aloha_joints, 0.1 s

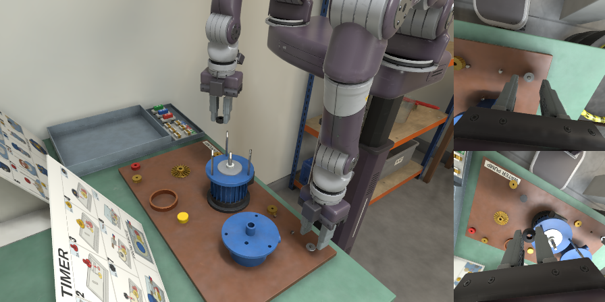R joints -20 31 27 112 -3 11 -16, 361 -82 224, 0 -1 -100, -62 79 -1, 23. L joints 14 65 21 109 0 -15 -14, 324 256 67, 1 0 -100, 0 100 0, 40. Torso joints 932. Base. Camera 783 547 639, -48 -67 -57, -83 56 3
[0.247, 1.131, 0.359, 1.908, 0.003, -0.264, -0.250, 0.43, -0.347, 0.538, 0.467, 1.948, -0.045, 0.191, -0.276, 0.24, 0.932, 0.000, 0.000, 0.000]

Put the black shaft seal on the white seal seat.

[0.248, 1.131, 0.359, 1.908, 0.001, -0.263, -0.249, 0.43, -0.464, 0.575, 0.408, 1.851, -0.011, 0.307, -0.106, 0.00, 0.932, 0.000, 0.000, 0.000]
